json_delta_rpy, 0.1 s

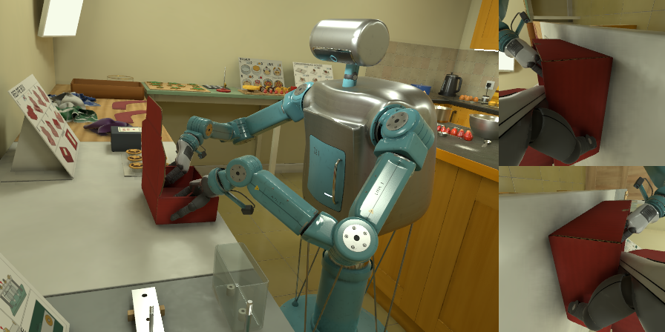R 624 -158 32, 77 -4 -64, 0 100 -7, 3, tips 17 39 122, 20 57 123, 4 58 123. L 622 73 32, 76 5 -64, -1 100 7, 3, tips 17 -38 123, 22 -56 124, 4 -56 123. Base. Camera 784 923 458, -36 -88 -31, -93 35 10

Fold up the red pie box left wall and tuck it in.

{"right": {"position": {"x": 3.1, "y": 0.8, "z": 0.7}, "rotation": {"roll": -0.2, "pitch": -0.1, "yaw": 0.5}, "grip": 0.00, "thumb": {"thumb_x": -0.7, "thumb_y": -15.0, "thumb_z": 7.5}, "index": {"index_x": 0.2, "index_y": 10.0, "index_z": 5.0}, "middle": {"middle_x": -0.1, "middle_y": 3.9, "middle_z": 1.5}}, "left": {"position": {"x": 0.9, "y": 1.1, "z": 0.4}, "rotation": {"roll": -0.1, "pitch": 0.0, "yaw": 0.7}, "grip": 0.00, "thumb": {"thumb_x": -0.6, "thumb_y": 17.0, "thumb_z": 9.0}, "index": {"index_x": 0.9, "index_y": -10.1, "index_z": 4.5}, "middle": {"middle_x": -0.9, "middle_y": -3.5, "middle_z": 1.5}}}
